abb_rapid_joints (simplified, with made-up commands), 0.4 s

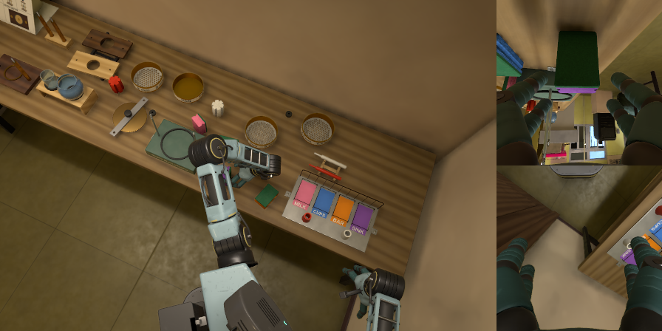R joints 146 3 -125 88 -30 75 147, 411 19 1116, 0 0 -100, 0 100 0, 112, tips 19 -66 131, 19 66 131, -19 66 131, -19 -66 131. L joints 19 113 -61 117 -96 87 -102, 139 559 881, -62 29 -73, -43 -90 0, 70, tips 19 43 131, 19 -43 131, -19 -43 131, -19 43 131. Torso joints 682. Base. Camera 30 32 2283, 12 36 -93, 97 -23 4
T_ROB_R: MoveAbsJ [146.3,3.3,-124.9,88.1,-29.8,75.4,147.5], v10, fine, tool0;
T_ROB_R: g_MoveTo 111.7;
T_ROB_R: Set_thumb [18.6,-65.8,131.2];
T_ROB_R: Set_index [18.6,65.7,131.2];
T_ROB_R: Set_middle [-18.6,65.7,131.2];
T_ROB_R: Set_ring [-18.6,-65.7,131.2];
T_ROB_L: MoveAbsJ [18.8,113.5,-61.0,116.9,-96.3,86.8,-101.8], v10, fine, tool0;
T_ROB_L: g_MoveTo 69.9;
T_ROB_L: Set_thumb [18.6,43.2,130.9];
T_ROB_L: Set_index [18.6,-42.9,131.1];
T_ROB_L: Set_middle [-18.6,-42.9,131.1];
T_ROB_L: Set_ring [-18.6,42.9,131.1];
Set_torso [681.9];
Set_base [0.0,0.0,0.0];

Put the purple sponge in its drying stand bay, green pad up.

T_ROB_R: MoveAbsJ [146.4,3.3,-124.9,88.2,-29.8,75.4,147.5], v10, fine, tool0;
T_ROB_L: MoveAbsJ [15.3,105.6,-61.9,112.4,-101.8,84.8,-99.2], v150, fine, tool0;
T_ROB_L: g_MoveTo 64.1;
T_ROB_L: Set_thumb [18.6,41.2,130.9];
T_ROB_L: Set_index [18.6,-41.2,131.2];
T_ROB_L: Set_middle [-18.6,-41.2,131.2];
T_ROB_L: Set_ring [-18.6,41.2,131.1];
Set_base [0.0,-0.1,0.0];
